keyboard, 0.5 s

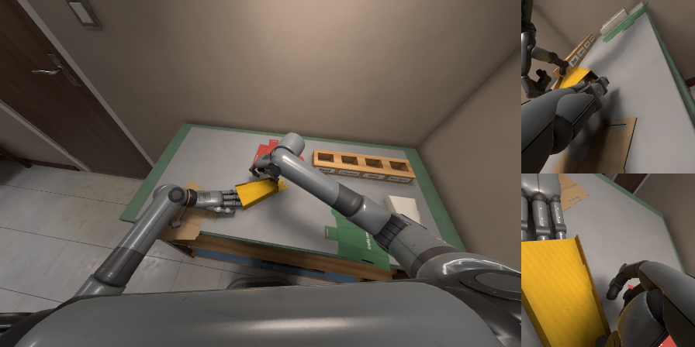R 20 588 406, 12 99 -8, -81 15 57, 29, tips 18 15 108, 27 77 109, 6 44 75, -13 40 66. L -155 656 294, 21 97 8, -94 22 -24, 28, tips 58 -103 74, 33 -143 96, 6 -153 101, -22 -145 97. Base. Camera 632, 0 81 59, 100 0 0

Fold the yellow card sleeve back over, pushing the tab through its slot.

R> f6 s1 x1 L> a1 r27 x20
